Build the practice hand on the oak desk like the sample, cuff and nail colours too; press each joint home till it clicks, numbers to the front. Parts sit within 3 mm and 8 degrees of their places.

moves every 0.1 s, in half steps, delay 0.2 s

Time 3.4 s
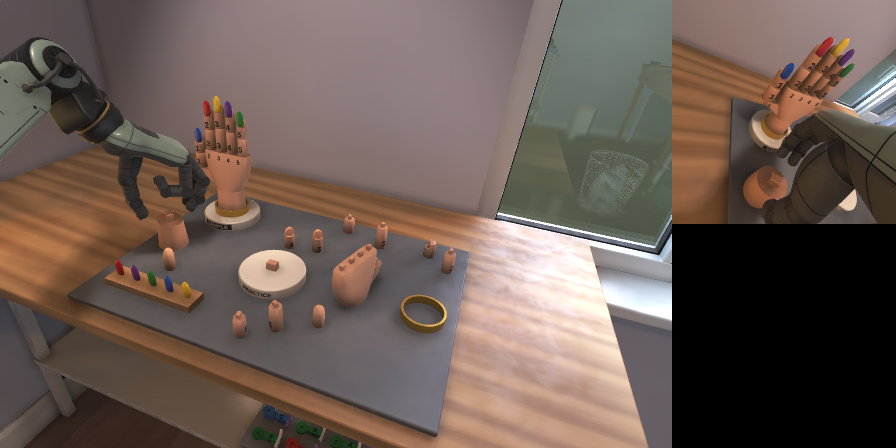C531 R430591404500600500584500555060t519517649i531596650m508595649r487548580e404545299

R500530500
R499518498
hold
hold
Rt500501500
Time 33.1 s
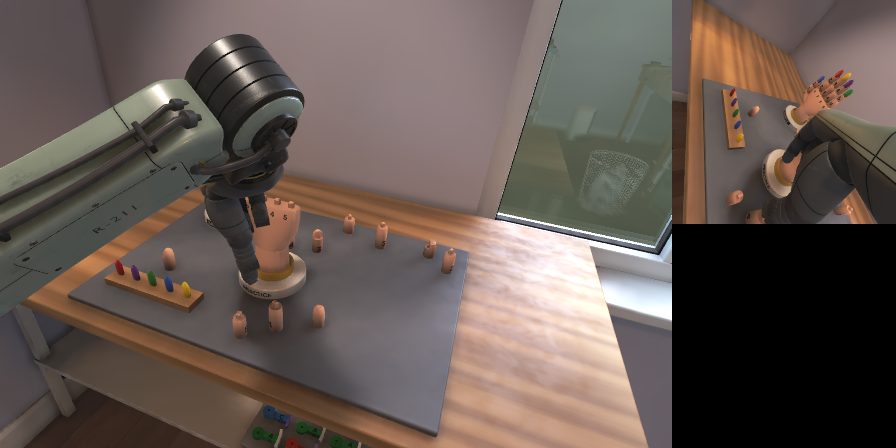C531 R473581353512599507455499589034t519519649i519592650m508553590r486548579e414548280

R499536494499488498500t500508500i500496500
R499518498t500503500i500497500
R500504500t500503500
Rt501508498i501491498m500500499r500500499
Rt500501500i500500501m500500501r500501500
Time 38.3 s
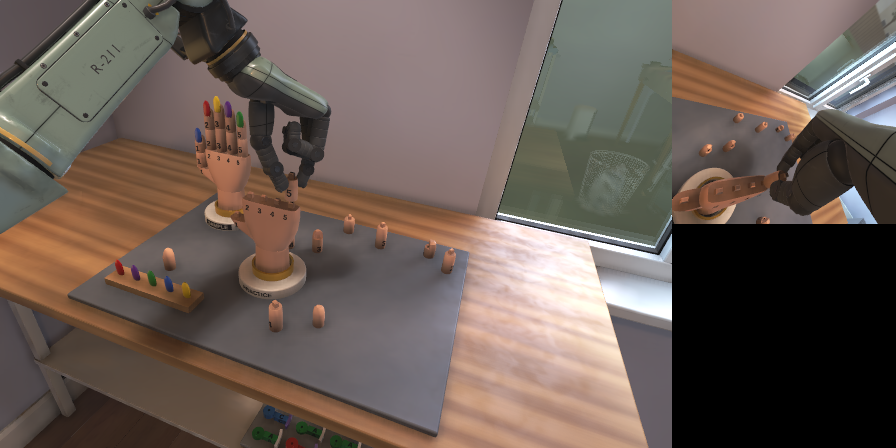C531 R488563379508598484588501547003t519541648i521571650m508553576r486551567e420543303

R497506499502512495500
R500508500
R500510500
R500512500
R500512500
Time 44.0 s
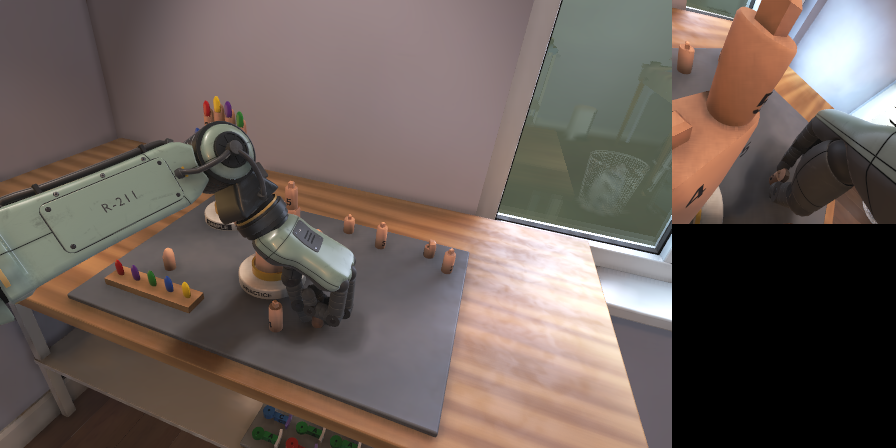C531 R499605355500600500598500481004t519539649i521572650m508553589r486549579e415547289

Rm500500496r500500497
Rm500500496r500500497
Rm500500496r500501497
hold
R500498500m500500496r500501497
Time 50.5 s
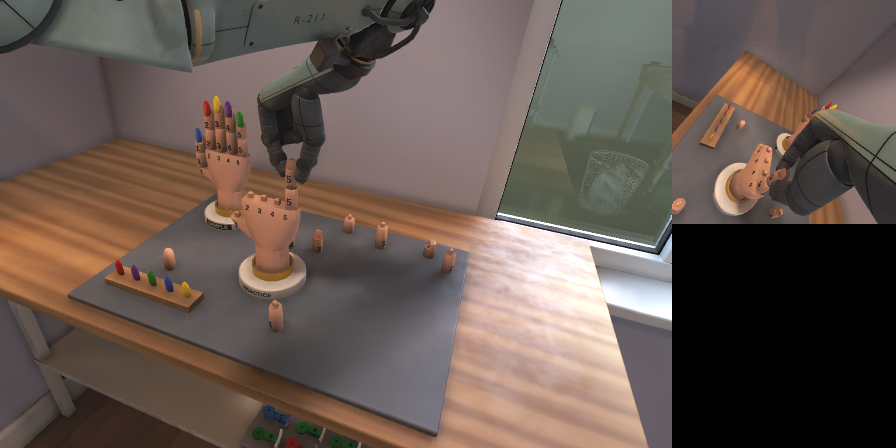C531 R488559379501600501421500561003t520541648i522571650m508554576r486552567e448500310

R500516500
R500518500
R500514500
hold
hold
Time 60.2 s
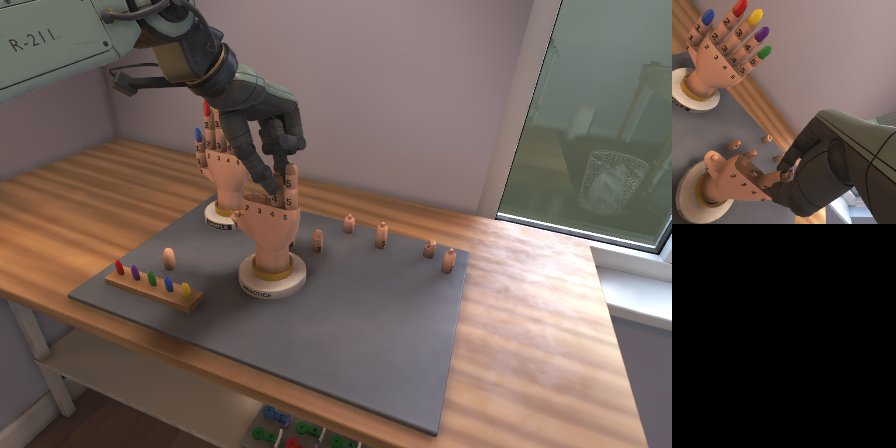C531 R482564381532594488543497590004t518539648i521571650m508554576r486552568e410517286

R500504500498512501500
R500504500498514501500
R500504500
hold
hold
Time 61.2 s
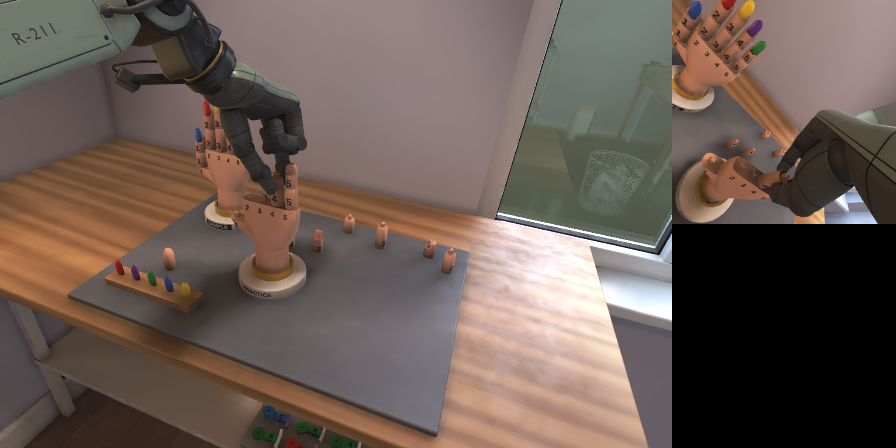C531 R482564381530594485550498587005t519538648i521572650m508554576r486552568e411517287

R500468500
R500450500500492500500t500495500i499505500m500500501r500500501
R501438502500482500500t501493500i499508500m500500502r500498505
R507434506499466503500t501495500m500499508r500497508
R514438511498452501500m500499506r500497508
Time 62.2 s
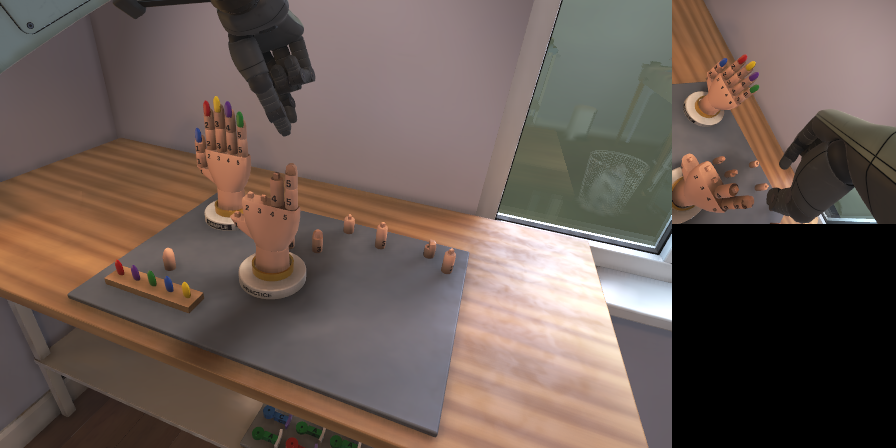C531 R486541386534594500504499600016t519531648i520582650m508551585r487549578e419515293

R544490540500430500500
R542498536498436501500
R536506532498446501500
R532510527500452500500
R527514521500458500500
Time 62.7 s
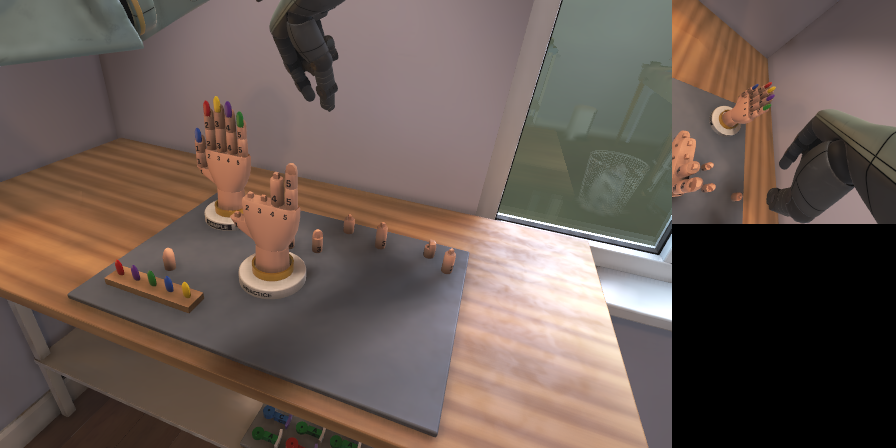C531 R496537397528594519443500582017t519531648i520582650m508553589r487549580e440504308

R524518515500464500500
R521522513500466500500
R517528508502466499500
R510536498500466500500
R504538489499468498500
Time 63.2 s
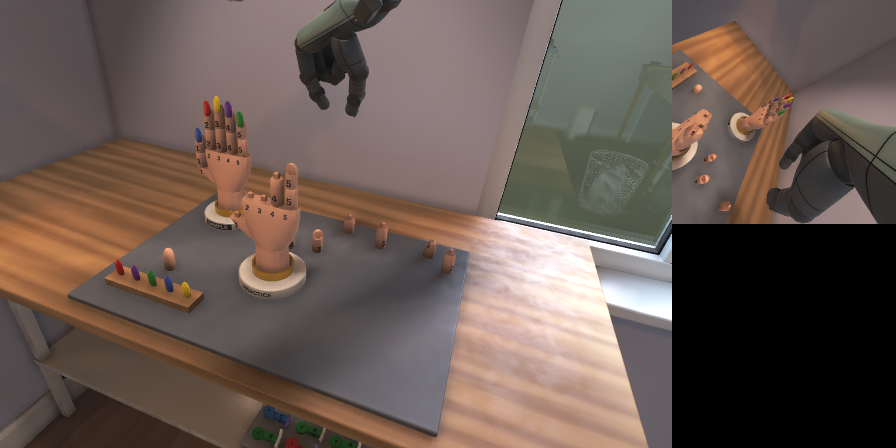C531 R503542403518594528415500553017t519531648i520582650m508553589r487549580e456490319

R500530491499478498500
R499518494500490500500
R498508496500496500500
hold
hold
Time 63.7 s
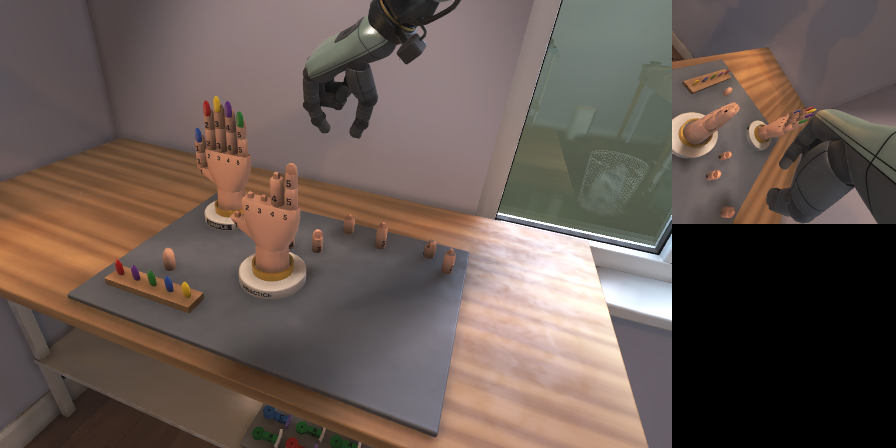C531 R504550402511594532405500531017t519531648i520582650m508553589r487549580e464480324

hold
B507500500
B520500500
B532500500
B538500500
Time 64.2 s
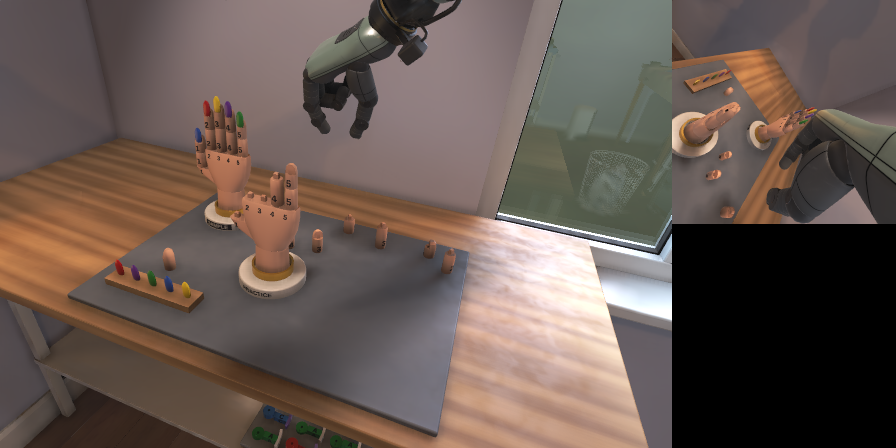C531 R505550403511594533405500531017t519531648i520582650m508553589r487549580e464480325

B538500500
R501500502 B529500500
B514500500
hold
hold
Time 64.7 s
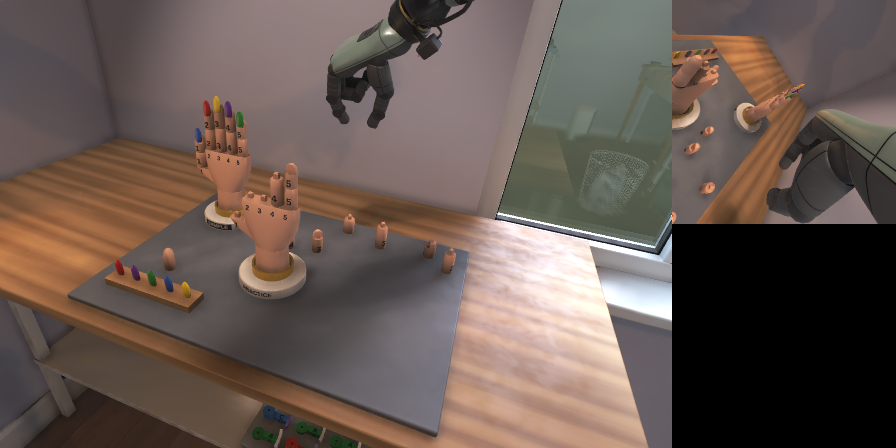C531 R513552421510594532405500531017t519531648i520582650m508553589r487549580e472480342

hold
hold
hold
hold
hold
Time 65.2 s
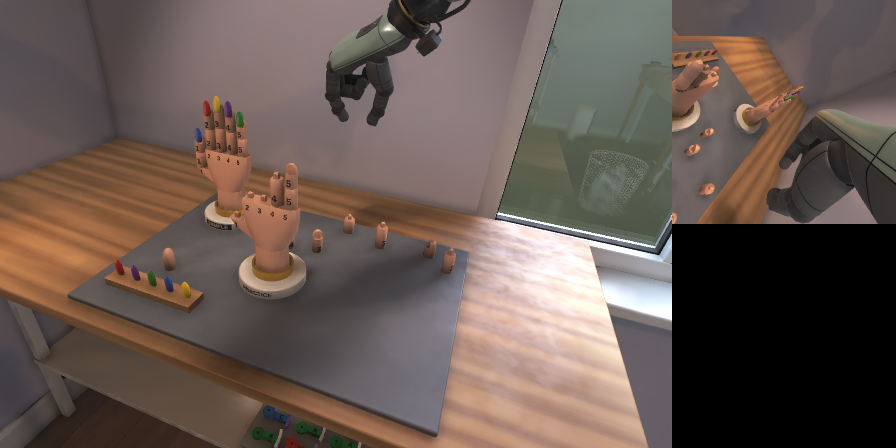C531 R513551420511594532405500531017t519531648i520582650m508553589r487549580e472480342

hold
hold
hold
R501506502
R500514500e500514500
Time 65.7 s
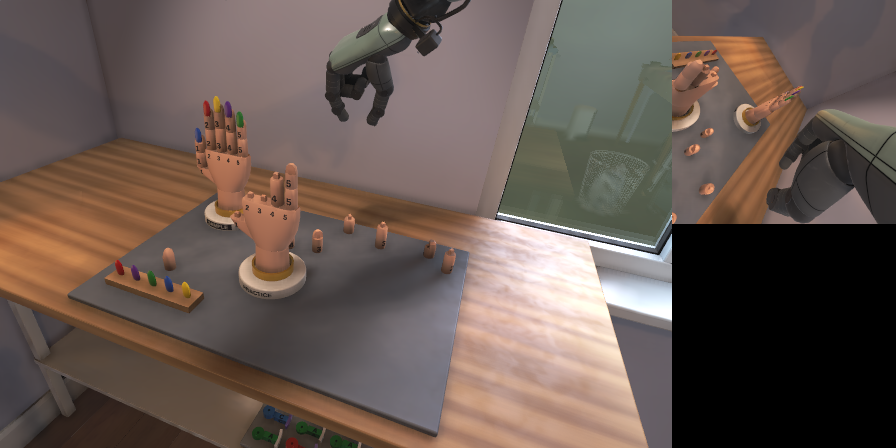C531 R512550420511594532405500531017t519531648i520582650m508553589r487549580e472480342

R499524498e500530500
R500536500e500538500
R501546502e501538502
R501552502e503538501
R500548500e501538502
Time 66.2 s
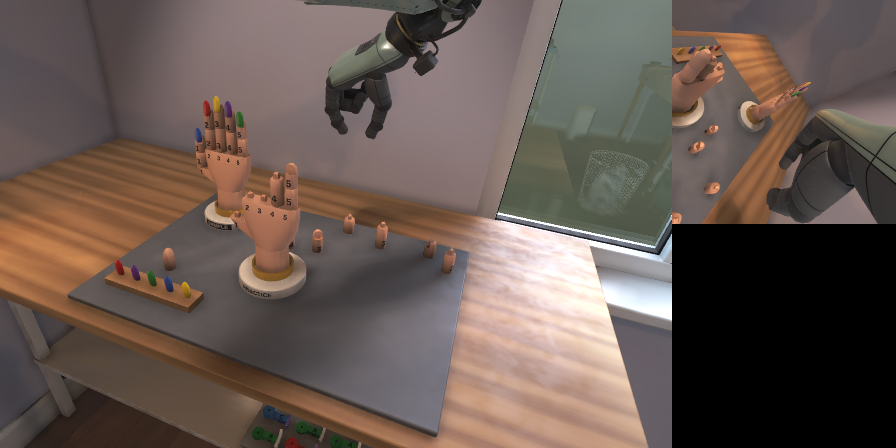C531 R512558420511594532405500531017t519531648i520582650m508553589r487549580e472485343

R499538498e500540500
R499536498e499540498
R500536500e500540500
R500542500e500540500
R500540500e500540500
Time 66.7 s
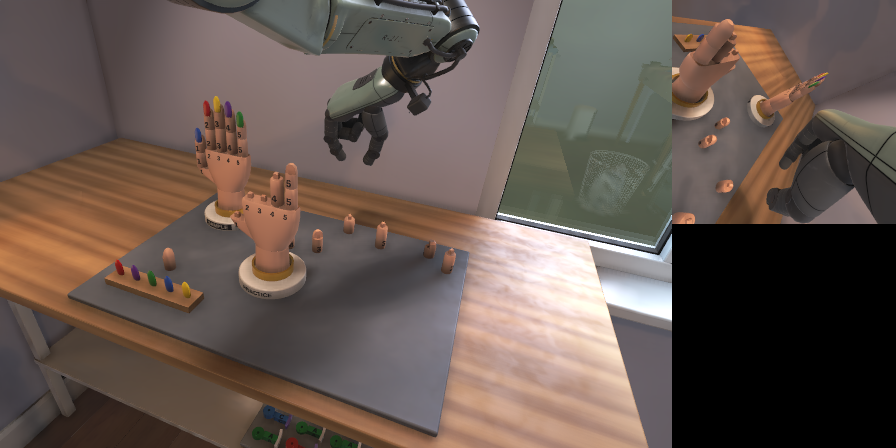C531 R513570420511594532405500531017t519531648i520582650m508553589r487549580e473496343

R500538500e500540500
R500538500e500540500
R500538500e500540500
R500538500e500542500
R500540500e500542500
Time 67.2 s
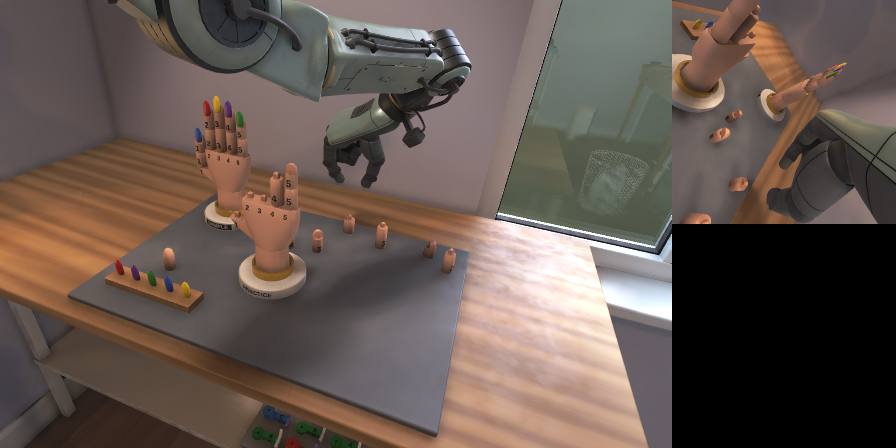C531 R513581420511594532405500531017t519531648i520582650m508553589r487549580e473507343

R498540501e500542500
R498538501e500542500
R500534500e499542498
R500524500e497538499
R500510500e499522498
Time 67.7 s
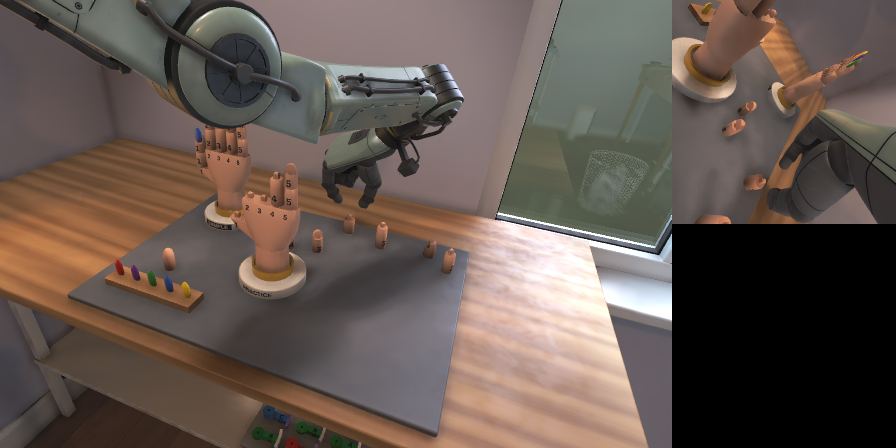C531 R512592420510594532405500531017t519531648i520582650m508553589r487549580e473518343

hold
hold
hold
hold
R500502496519494494500
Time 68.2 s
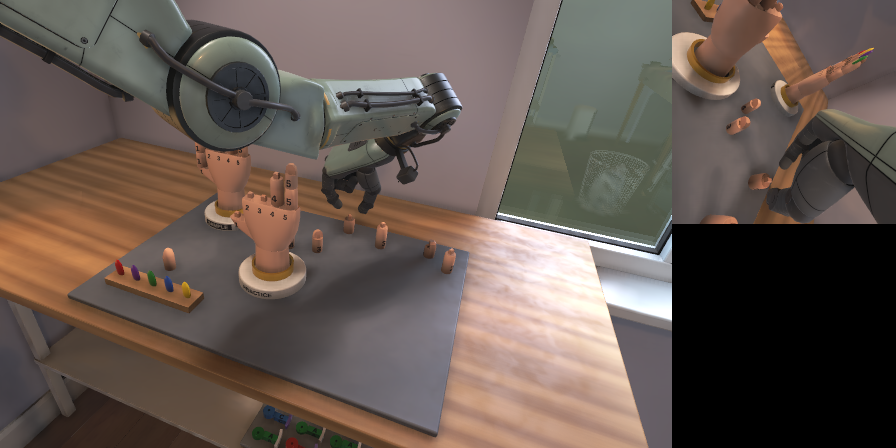C531 R512594420511594532405500531017t519531648i520582650m508553589r487549580e472524342

R501504493533490490500
R499514494
R500520500500500500500
R498530501500500500500
R498534501507498497500
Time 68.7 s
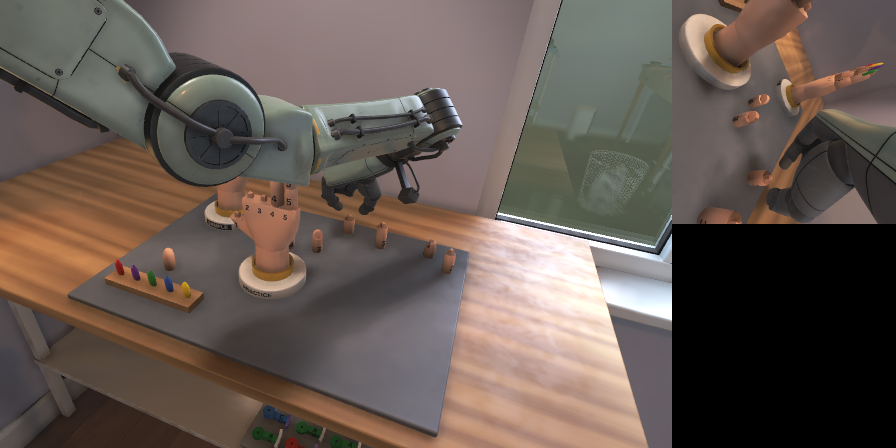C531 R513596420513588546404500527017t519531648i520582650m508553589r487549580e470530337

R499528498505498498500
R500518496
R501510497
R500504500
hold
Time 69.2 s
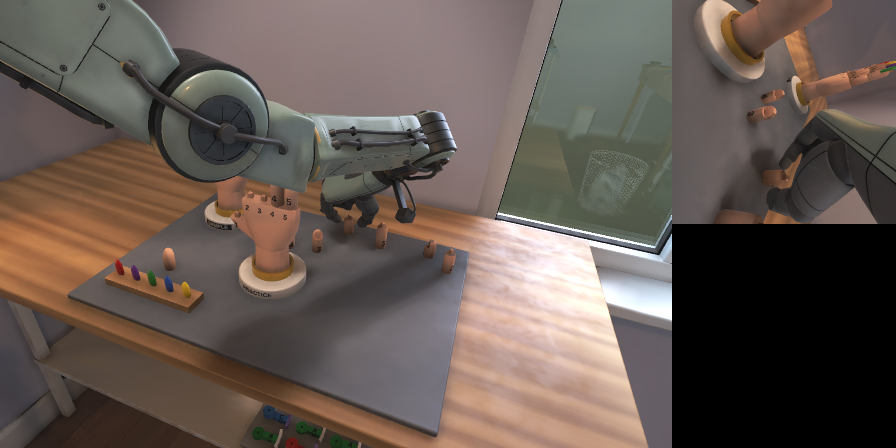C531 R513603419513587548403500526017t519531648i520582650m508553589r487549580e470529337

hold
Rt500501500i500497499
Rt500504500i501493500
hold
Rt500504500
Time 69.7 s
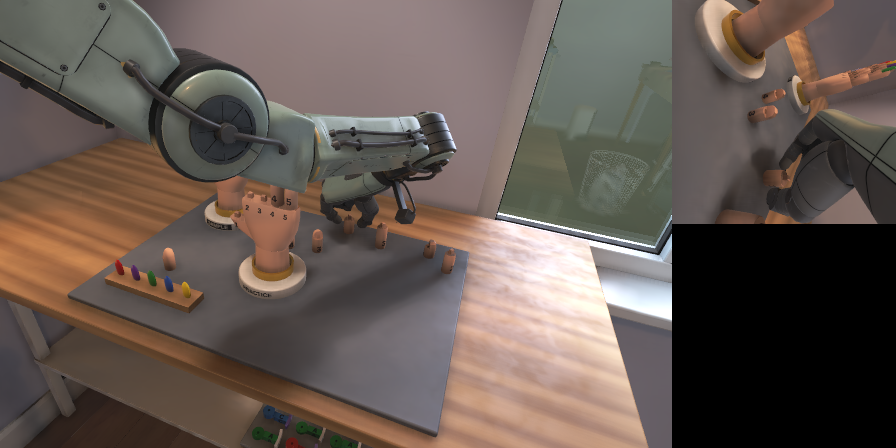C531 R513603420513587548403501526016t519531648i520580650m508553589r487549580e470529338

Rt500504500i500495500
Ri500494500
Rt500504500i501494500
Rt500503499i501495498
Rt501510497i502489496m500500497r500500497
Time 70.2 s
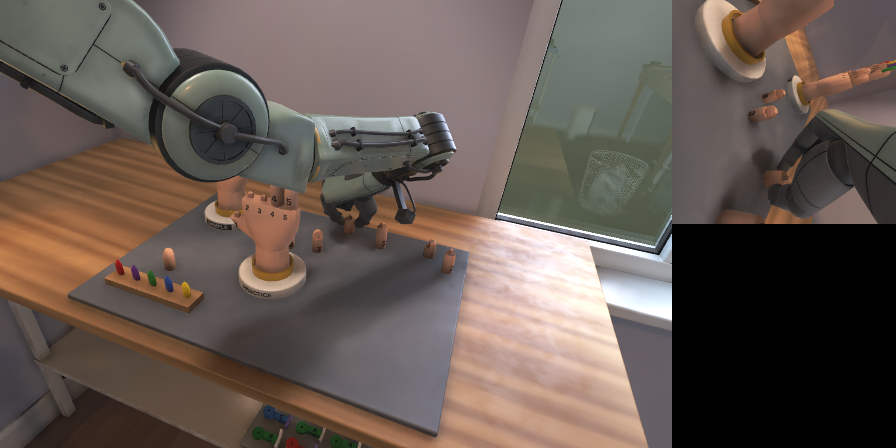C531 R513603420513587548403501526008t520536649i521573651m508553589r487549580e470529338

Rt502517495i503484494m500500496r500500496
R500498500t502518495i503484494
R500488500t502518495i503483494m500500496r500500497
R498474501m500500496r500500497
R494454501i502483494r500500497
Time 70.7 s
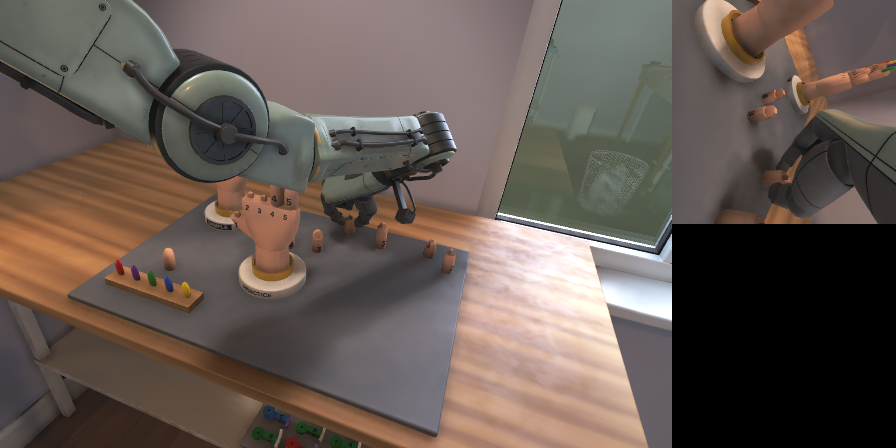C531 R513602420513587548403501526006t520537648i522571650m508553585r487549576e470529337

R487436499m500500496r500501497
R473432499r500501497
R459438496m500500496r500501497
R454442494
R448446492501502502500m500501497r500501497
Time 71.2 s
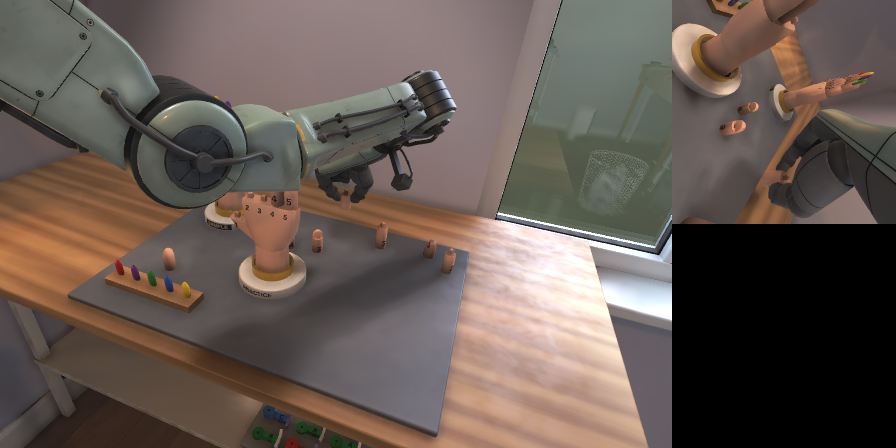C531 R508587419514587548403501526006t520537648i522571650m508553579r487550571e465535335

R440452487501506502500
R437462486501514502500
R442472487500528500500
R450480487500542500500
R452482486501550502500
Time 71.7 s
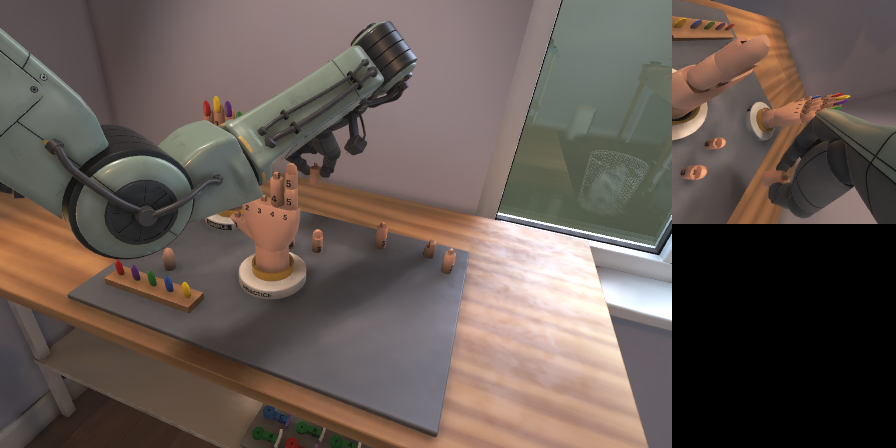C531 R493574416518587546406501535006t520537648i522571650m508554576r486551568e454545329

R451482484501558502500
R453484482500562500500
R454486481500564500500
R456488480502566499500
R462490478502566499500
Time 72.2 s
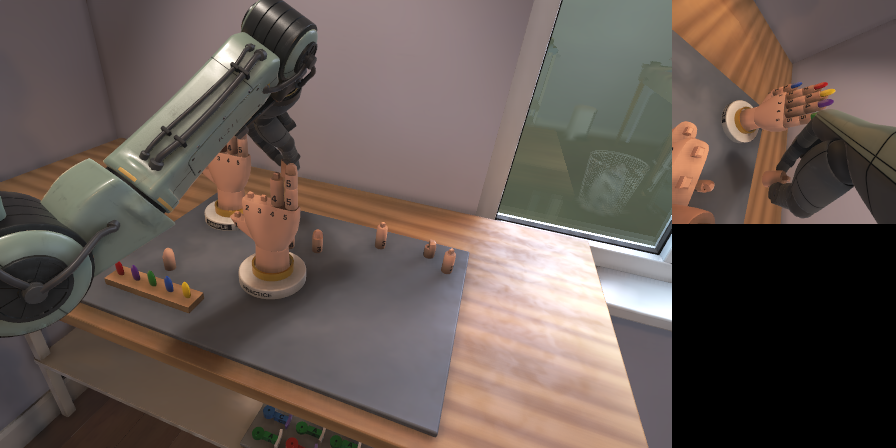C531 R481569411539587530438501578006t520537648i522571650m508554576r487551568e434556317

R466490478502564499500
R468494477500562500500
R471496474500564500500
R474496470500564500500
R476500465500566500500
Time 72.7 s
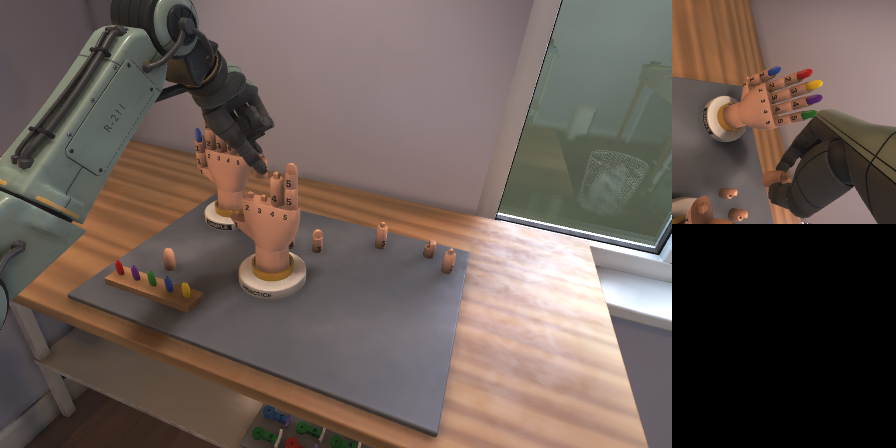C531 R471567403550587502495501600006t520537648i522571650m508554576r487551568e419561307

R479506457500570500500
R482512455497568499500t503518494r500501500
R489522461497558499500
R497530473498542501500
R501530487498520501500
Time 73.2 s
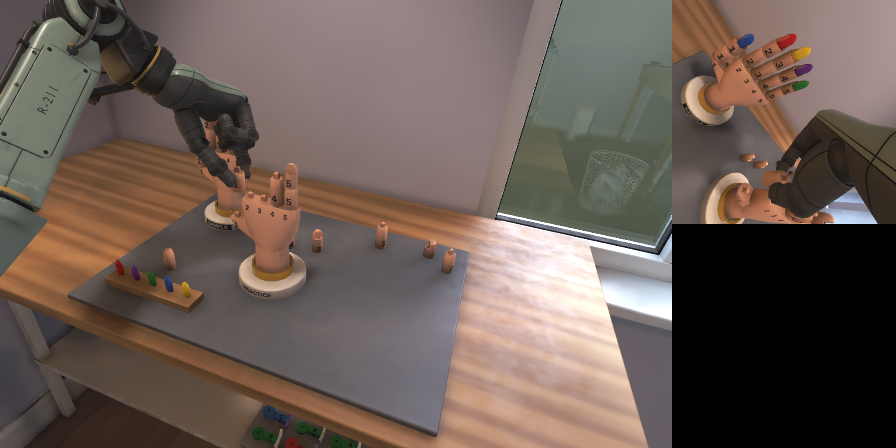C531 R465568391542587473556499583006t520538648i522571650m508554576r486551568e414561307

R500524496498506501500
R499514498
R500504500
hold
hold
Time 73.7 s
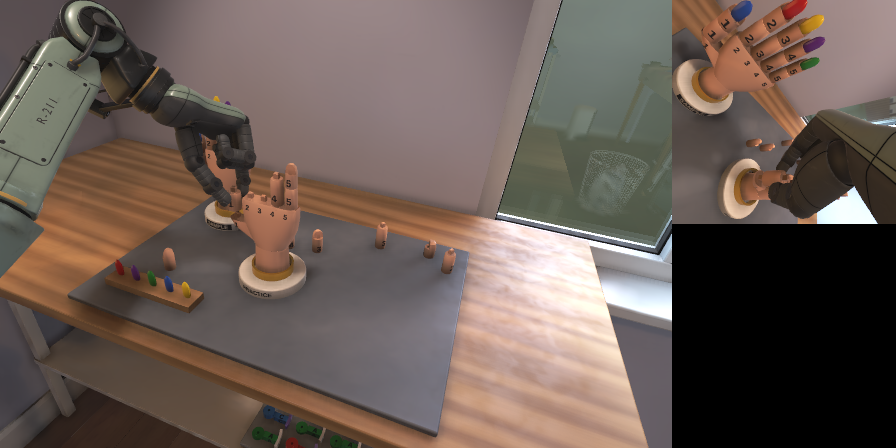C531 R464574388537587467567500574006t520538648i522571650m508554576r486552568e413561307

hold
R502502499502502499500
R503504501504504498500
R502506499
R502508499
R500510500
R500508500
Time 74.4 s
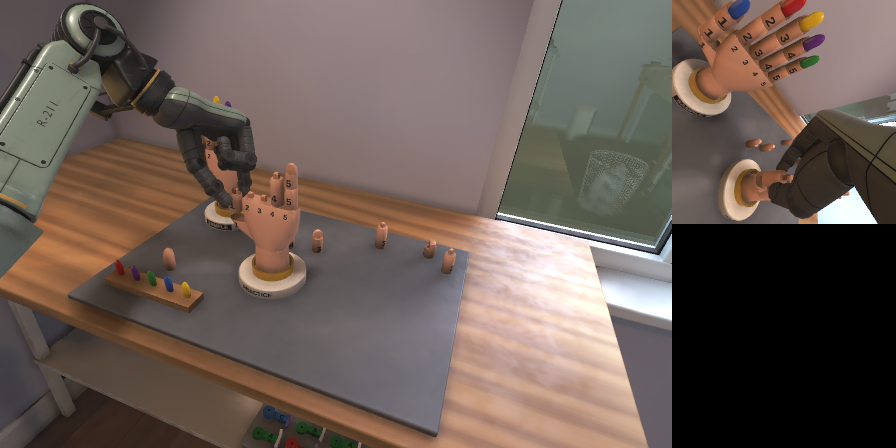C531 R465575388537587467568499573006t520538648i522571650m508554576r486552568e413561306

hold
hold
hold
R500502500502502504500
R499504498502502505500
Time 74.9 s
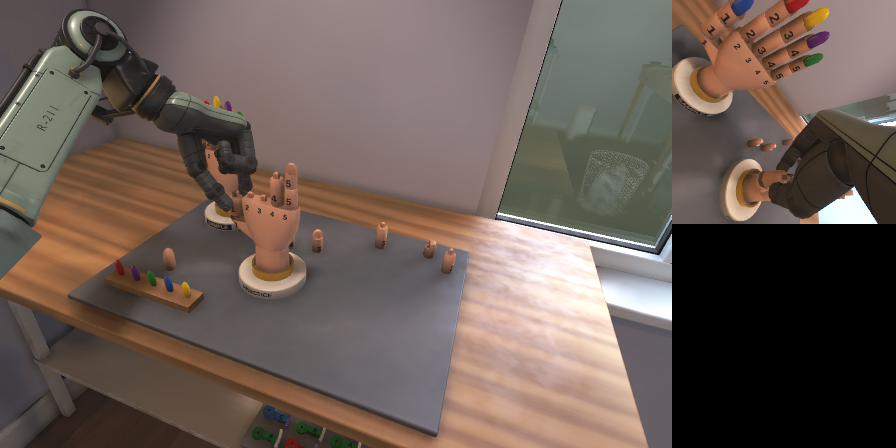C531 R465576388537587468568498573006t520538648i522571650m508554576r486552568e413561305

R499508498
R500510500501500502500
R500512500t504517495
R499514498
R499516498
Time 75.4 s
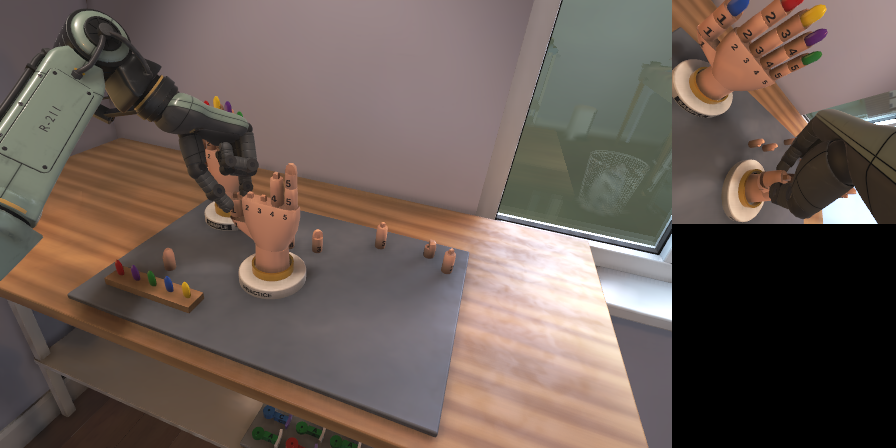C531 R465577388535588469569498572006t519538648i522572650m508554576r486552568e413561305

R498516501
hold
hold
R500506500t504515496i502484495
R500500500t502507498i501493498
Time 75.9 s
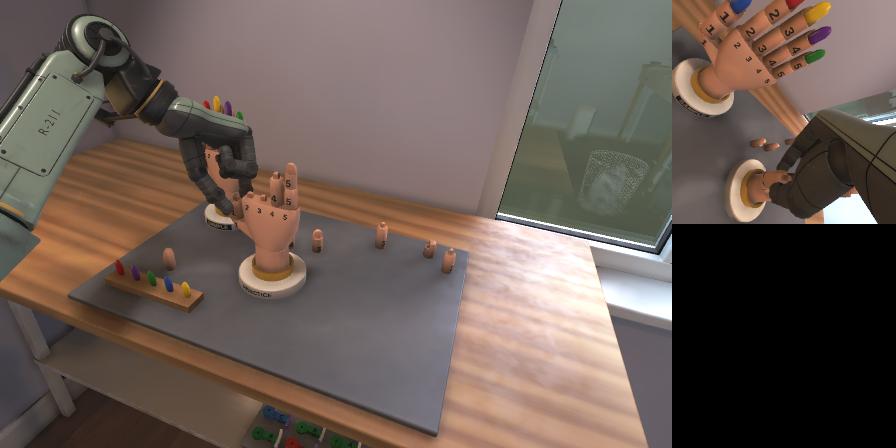C531 R465578388535588469569498572006t519538648i521572650m508554576r486552568e413561305

Rt499500500i501500500
R499498498t500499500i500501500
R499486498
R500472500t500499500i500500499
R503454503500502500500t500498500i500501500
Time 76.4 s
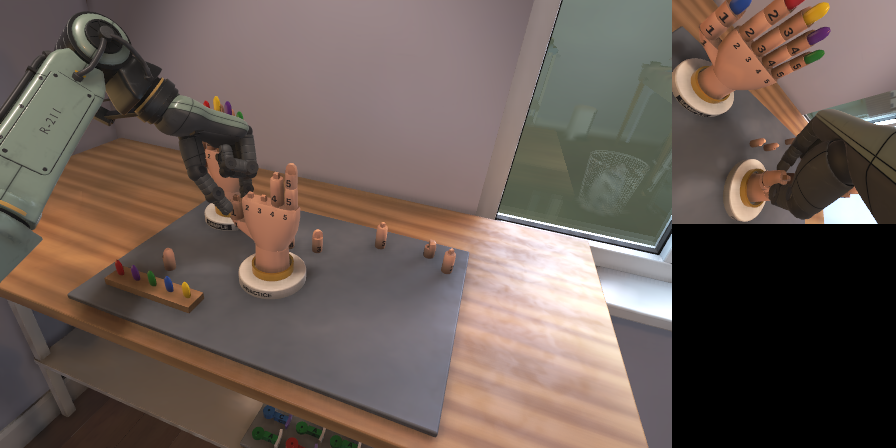C531 R465577388534588469569499572008t519537648i521574651m508554576r486552568e413561305

R509444505501504502500t500494500i499506500m500500502r500499502
R532452514501510502500i499507500m500501505r500498506
R562468527503516503500t500497500m500498508r500499506
R593486538505524507500m500499505r500499507
R615500543508532508500m500497506r500499506
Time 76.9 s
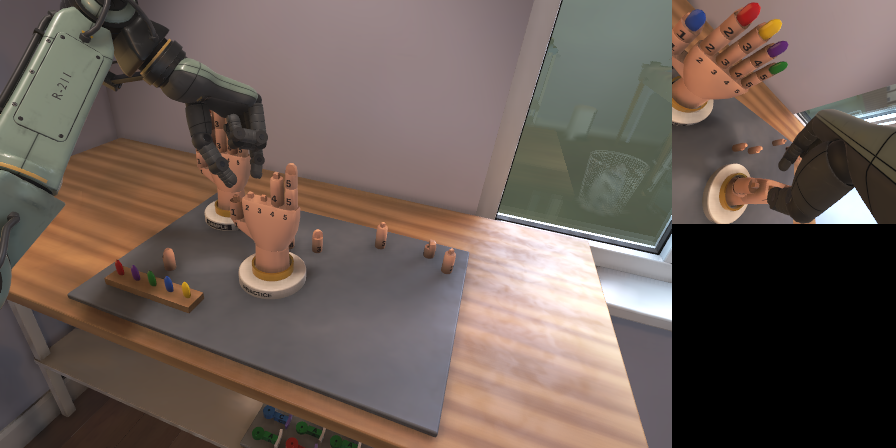C531 R470565390532589468573499568016t519531648i521579650m508554579r487550571e416560313

R626514543510536507500m500499505r500499505
R631522538511540506500r500499503
R626528532514542502500
R621532525514540502500m499501502
R613536518514536502500
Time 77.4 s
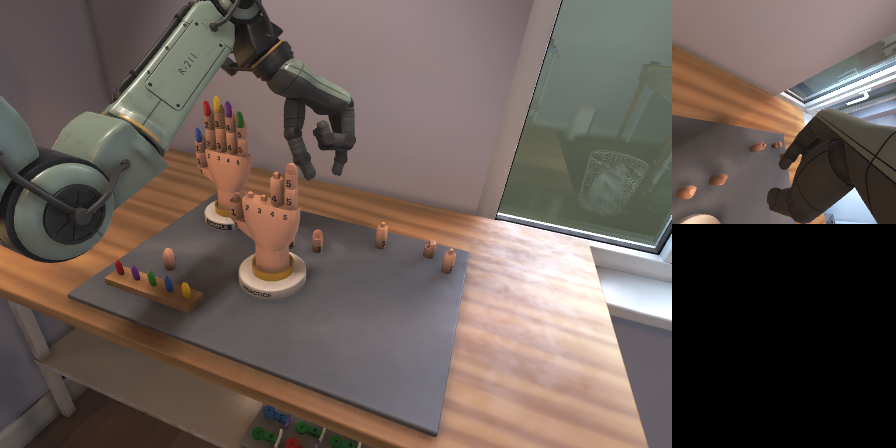C531 R502568401513594467592501540016t519531648i521581650m508551588r487549579e431551333

R606538512513536501500
R597542507513534499500
R589546502513528499500
R582548497510524498500
R576550493510522498500
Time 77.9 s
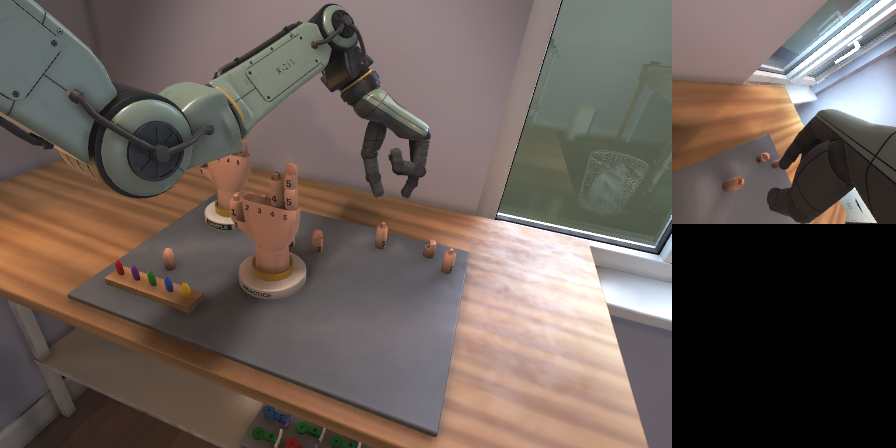C531 R532578405500597475600501506016t519531648i521581650m508552589r487548579e449538345

R567556488510520498500
R551558486507518497500
R526548490
R509532496504504498500
R500516500
